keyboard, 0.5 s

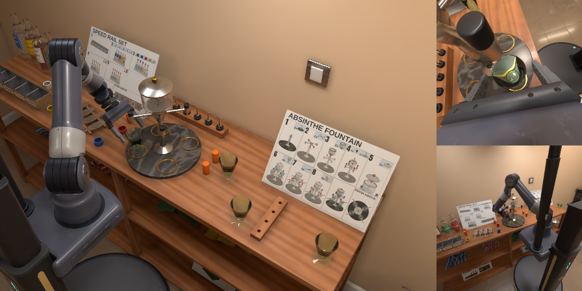R -343 1162 1240, 58 70 -41, -58 0 -82, 96. Base. Camera 1290, 0 71 71, 100 0 0

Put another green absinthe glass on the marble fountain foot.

> a51 r53 s12
